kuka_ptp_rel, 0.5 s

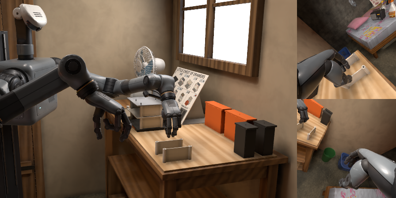R joints -6 73 27 130 71 -84 29, 479 -399 960, 0 0 -100, 100 0 0, 50, tips 17 14 124, 27 80 125, 6 80 125, -13 40 67. L joints 61 33 -45 85 78 -66 -18, 646 -19 848, 2 -7 -100, -35 93 -8, 20, tips 16 -28 123, 25 -65 125, 6 -64 124, -13 -40 67. Torso joints 515. Base. Camera 656 -1287 1262, -7 97 -21, 100 8 1

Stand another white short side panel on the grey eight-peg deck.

R: GRIP(49.6)
L: PTP_REL {A1 -2.99, A2 -0.84, A3 -1.22, A4 -0.69, A5 -1.86, A6 3.21, A7 -1.98}
L: GRIP(20.0)
